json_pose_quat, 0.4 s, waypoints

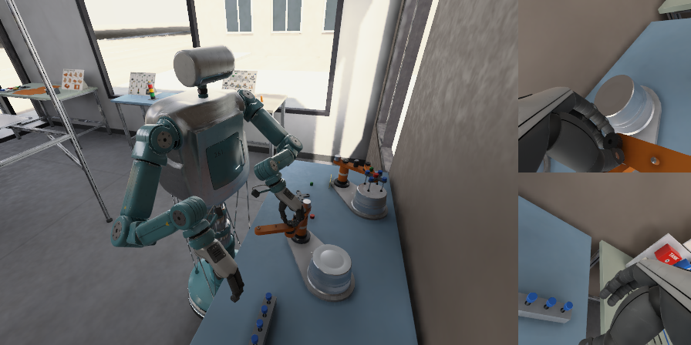R 450 -395 253, 0 0 -100, 98 -20 0, 59, tips 15 10 124, 21 84 125, 4 84 126. L 451 -40 197, 0 1 -100, -99 -11 0, 16, tips 17 -30 124, 21 -64 125, 4 -59 125. Base. Camera 761 -677 852, -49 70 -53, 83 56 -3
{"right": {"position": [0.450, -0.395, 0.253], "rotation": [0.001, 0.776, 0.631, 0.001], "gripper": 0.059, "thumb": [0.015, 0.010, 0.124], "index": [0.021, 0.084, 0.125], "middle": [0.004, 0.084, 0.126]}, "left": {"position": [0.451, -0.040, 0.197], "rotation": [0.002, -0.744, 0.668, 0.003], "gripper": 0.016, "thumb": [0.017, -0.030, 0.124], "index": [0.021, -0.064, 0.125], "middle": [0.004, -0.059, 0.125]}, "base": [0.000, 0.000, 0.000]}

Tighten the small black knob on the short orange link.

{"right": {"thumb": [0.015, 0.009, 0.124], "index": [0.021, 0.083, 0.125]}, "left": {"position": [0.451, -0.041, 0.198], "rotation": [0.000, -0.529, 0.848, -0.001], "gripper": 0.000, "thumb": [0.017, -0.056, 0.114], "index": [0.020, -0.046, 0.118], "middle": [0.004, -0.051, 0.122]}}
